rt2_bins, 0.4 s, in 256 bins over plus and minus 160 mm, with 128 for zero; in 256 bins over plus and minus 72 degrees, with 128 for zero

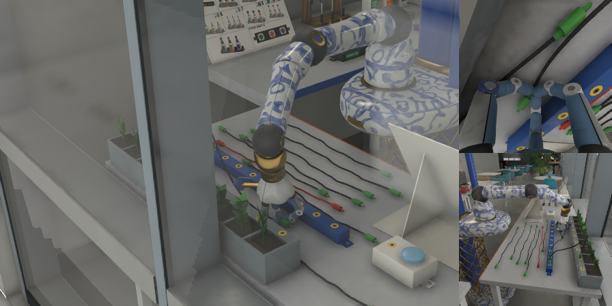R 610 172 -1, -18 -7 -98, -97 -14 18, 2, tips 0 -12 130, 2 3 132, -9 6 131. Base. Camera 1569 1372 1013, -50 -73 -47, -81 58 -5

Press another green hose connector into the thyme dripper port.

0 128 128 131 128 128 128 255 128 129 128 127 128 127 128 128 128 128 128 128
